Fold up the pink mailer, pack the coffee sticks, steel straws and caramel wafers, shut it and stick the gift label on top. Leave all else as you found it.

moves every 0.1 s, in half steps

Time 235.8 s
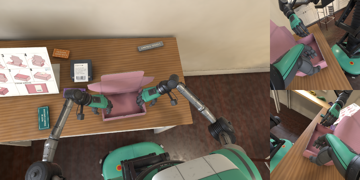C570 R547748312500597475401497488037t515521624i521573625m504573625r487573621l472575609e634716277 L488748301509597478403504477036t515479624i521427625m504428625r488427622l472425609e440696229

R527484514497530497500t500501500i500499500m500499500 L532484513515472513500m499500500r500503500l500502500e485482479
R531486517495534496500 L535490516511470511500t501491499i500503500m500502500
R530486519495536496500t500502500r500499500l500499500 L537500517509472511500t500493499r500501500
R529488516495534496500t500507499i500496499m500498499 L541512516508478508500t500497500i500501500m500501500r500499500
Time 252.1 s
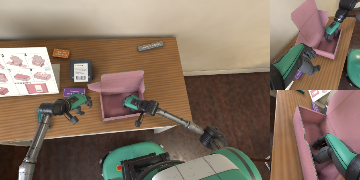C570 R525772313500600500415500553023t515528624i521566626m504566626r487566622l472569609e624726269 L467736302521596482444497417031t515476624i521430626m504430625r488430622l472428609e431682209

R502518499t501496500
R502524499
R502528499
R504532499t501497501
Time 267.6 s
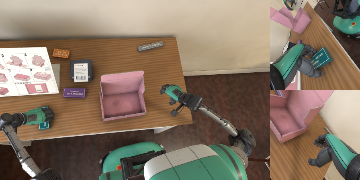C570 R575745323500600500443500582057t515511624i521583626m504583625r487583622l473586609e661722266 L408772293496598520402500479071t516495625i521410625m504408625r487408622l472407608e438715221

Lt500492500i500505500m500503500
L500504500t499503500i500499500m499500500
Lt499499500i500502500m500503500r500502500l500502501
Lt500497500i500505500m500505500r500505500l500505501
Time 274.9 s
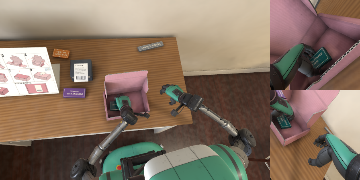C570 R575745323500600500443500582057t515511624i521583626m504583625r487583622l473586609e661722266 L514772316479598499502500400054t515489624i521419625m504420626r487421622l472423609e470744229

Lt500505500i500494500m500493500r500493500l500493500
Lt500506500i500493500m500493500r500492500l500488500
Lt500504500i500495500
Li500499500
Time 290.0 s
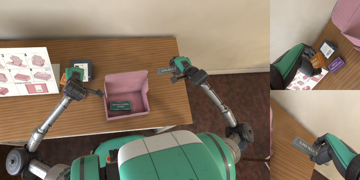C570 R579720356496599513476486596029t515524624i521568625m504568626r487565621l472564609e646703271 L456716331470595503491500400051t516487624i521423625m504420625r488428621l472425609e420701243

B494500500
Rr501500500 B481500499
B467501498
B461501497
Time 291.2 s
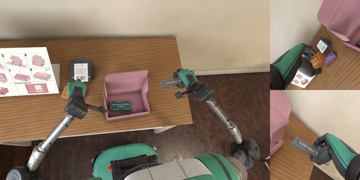C570 R583720338496599514477486596029t515524625i521568625m504568626r488565621l472564609e649703253 L460715314470595503491500400051t516487624i521423625m504420625r488428621l472425609e423701227

hold
hold
hold
R495494495 L500498498
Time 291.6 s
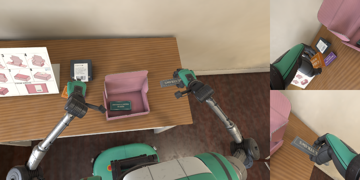C570 R582720339496599513477486596029t515524625i521568625m504568626r488565621l472564609e649703253 L460716315470595503491500400051t516487624i521423625m504420625r488428621l472425609e423701227

R471472475496500499500
R442454458491500496500
R422454453491500496500
R414464456492500498500
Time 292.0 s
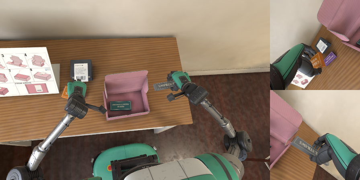C570 R570712331498600508477491597029t515524625i521568625m504568626r488565621l472564609e643705262 L460716314470595503491500400051t516487624i521423625m504420625r488428621l472425609e423701227

R407478458496502499500
R402490461498504500500
R398498462498504500500
R398502462500504500500
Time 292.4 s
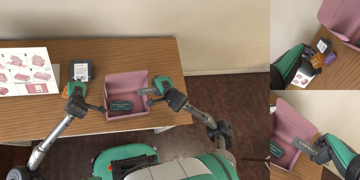C570 R549711323499600507480493598029t515524625i521568625m504568626r488565621l472564609e626709275 L460716314470595503491500400051t516487624i521423625m504420625r488428621l472425609e423701227

R403508465500504500500
R410520471502504502500
R419538477502506502500
R430554482504506501500
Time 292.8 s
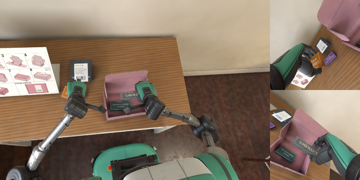C570 R530717317499600508484492598029t515524625i521568625m504568626r488565621l472564609e609713280 L460716314470595503491500400051t516487624i521423625m504420625r488428621l472425609e423701227

R442572487506504501500
R451586491506504501500
R460594495506504501500e493524478
R468600497505504503500e500522475
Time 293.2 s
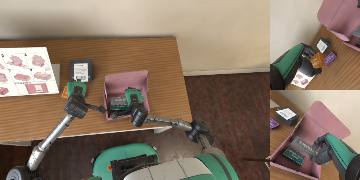C570 R520736316499599513487487598029t515524625i521568625m504568626r488565621l472564609e604718276 L460716314470595503491500400051t516487624i521423625m504420625r488428621l472425609e423701227

R479602501e506522473
R489604502e508520473
R497602503e510518476
R499594504e507516477
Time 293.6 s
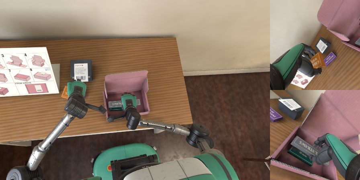C570 R517757316499599513488487598029t515524625i521568625m504568626r488565621l472564609e605723270 L460716314470595503491500400051t516487624i521423625m504420625r488428621l472425609e423701227

R499572504502500500500e504512482
R502550502t501513497i500492498m500495498e503508488
R502524500t500505499i500497499m500498499
Rt500499500i500501500m500501500
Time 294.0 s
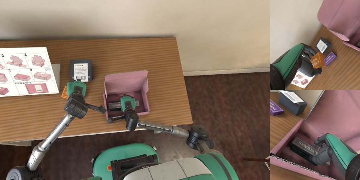C570 R517766316498599514488485598030t515523625i521568625m504569626r488565621l472564609e605724268 L460716314470595503491500400051t516487624i521423625m504420625r488428621l472425609e423701227

Rt500499500i500502500r500502500l500502500 Lt500482498m500507499r500501500
Rt500498500i500502500m500502500r500503500l500503500
Rt500498500i500503500m500503500r500504500l500504500
R502502500t500495500i500505500m500506500r500508501l500507500
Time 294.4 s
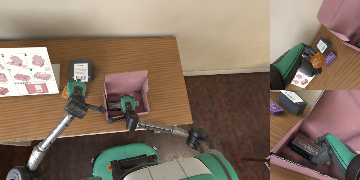C570 R517766316498599514488486598036t515521625i521571625m504572626r488568621l472568609e605724268 L460716314470595503491500400051t516487624i521423625m504420625r488428621l472425609e423701227

Rt500495500i500506500m500507500r500509501l500512500
Rt500495500m500505500r500508501
hold
Rt500499500r500502500
hold
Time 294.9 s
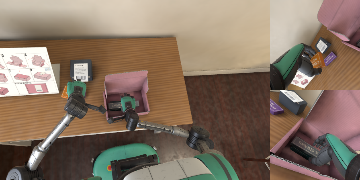C570 R517767316498599514488486598045t515517625i521577625m504577626r488578622l472579609e605724268 L460716314470595503491500400051t516487624i521423625m504420625r488428621l472425609e423701227

Rt500501500m500499500
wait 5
R498498498
hold
hold
hold
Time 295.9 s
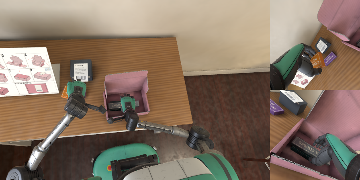C570 R517766316498599514488486598045t515517625i521577625m504577626r488578622l472579609e605725268 L460716314470595503491500400051t516487624i521423625m504420625r488428621l472425609e423701227

R504456499500496500500t500501500r500499500
R512416494498492500500t500502500i499499500m500499500r500498500l500499500
R527408482490492498500e525478518
R544426469484492496500i500498500m500498500r500498500l500498500e536478512 L507496497
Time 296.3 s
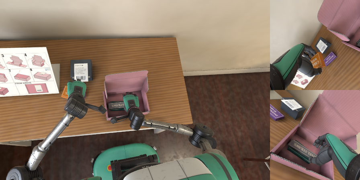C570 R521751313498600510483490598042t516518625i521576625m504576626r488576622l472578609e608722270 L460716314470595503491500400051t516487624i521423625m504420625r488428621l472425609e423701227

R562450469484486496500e561476502 L538480488500496500500
R581472478489478495500t499501500i500498500l500498500 L574466480500492500500
R594488491493470496500r500499500 L598468486500490502500
R598494500494466499500m500499500r500499500 L604482493500490502500
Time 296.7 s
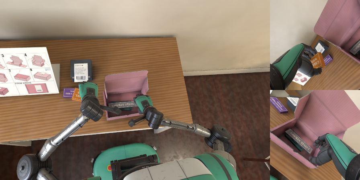C570 R538746309500600503466497594040t515519625i521574625m504574626r488575622l472576609e626715268 L475710311469595501496500400051t516487624i521423625m504420625r488429621l472425609e430704237

R594494503498464500500t500502500i500499500r500499500 L605492499500488500500
R585492505502464502500t500501500r500498500l500499500 L604500503500488500500e568498581
R578490508503464505500t501506499i500497500m500498499 L603508507500490500500e545460580
R573486513506466508500t500501500i500499500m500499500r500498500l500498500 L599518508498490500500e530436575
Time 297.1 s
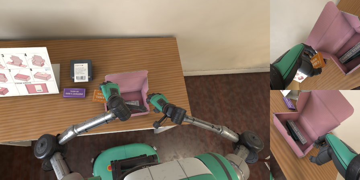C570 R556744310497600504442495581035t515522624i521572625m504573625r488573622l472575609e649698259 L498711312469595499505500400051t516487624i521423625m504420625r488429621l472425609e443702255

R568484518508466508500t500505499i500498499m500498499 L587532508498490500500e536454558
R566484517510466510500t499500500i500499500m500498500r500499500l500498500 L576548509500490498500e546488539
R565484519509466512500t500504500i500498500m500499500 L565566511500492498500e548516521
R563484519509468512500t500500501i500500501m500499500r500499500l500498500 L555578513500492498500e545528508
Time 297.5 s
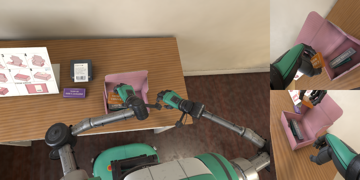C570 R570740314487599509424485563031t515525624i521570625m504571625r488572622l472573609e661676250 L513723314469595496512500401051t516487624i521423625m504420625r488429621l472425609e452698264

R557484519510472510500t500503500i500499500 L541576509
R549488518508476508500t500499500m500499500 L529570507500496498500
R542490516506480508500 L523570507500496500500
R524494510t500498500 L517584508
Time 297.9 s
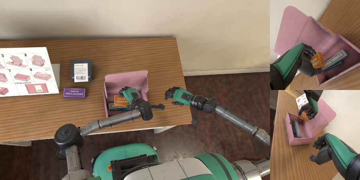C570 R579737318480597512416476549031t515524624i521570625m504570625r488571622l472572609e663665246 L520739316469595495515499401051t516487624i521423625m504420625r488429621l472425609e459704264

R507496504502496502500 L513594507500498498500
L507598506e510526484
L503590505502498500500e509522488
L499568504502498500500e507518489
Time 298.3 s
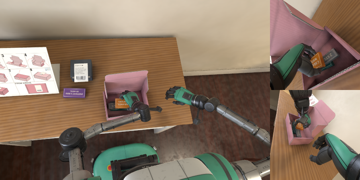C570 R579737318479597512416476549031t515524624i521570625m504570625r488571622l472572609e663664245 L521759317469595494517500401051t516487624i521423625m504420625r488429621l472425609e462709261

L500546500t499487498i500507499m500505499e504514491
L500522500t500496500i500502500m500501500
Lt500501500i500499500m500499500r500499500l500499500
Lt500501500i500498500m500498500r500498500l500498500
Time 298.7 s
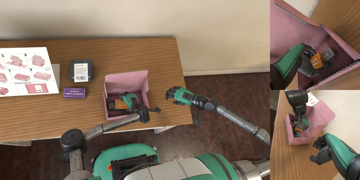C570 R579737318479597512416476549031t515524624i521570625m504570625r488571622l472572609e663665245 L521763317469595495517500402054t515489624i521421625m504419626r488429620l472425609e462711259

Lt500501500i500498500m500498500r500497500l500497500
Lt500502500i500498500m500498500r500496500l500497500
Lt500505500i500493500m500494500r500491501l500492500
R500500500 Lt500505500i500493500r500485501l501491500
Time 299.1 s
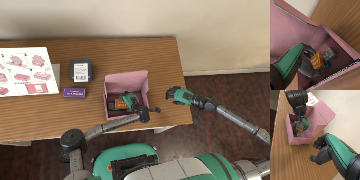C570 R579737318479597512416476549031t515524624i521570625m504570625r488571622l472572609e663665245 L521763317469595495517500401062t515492624i521416625m504414626r487422621l472418609e462711259

Lt500503500r500486501
Lm500499500r500489500
Lr500497500
Lr500501500
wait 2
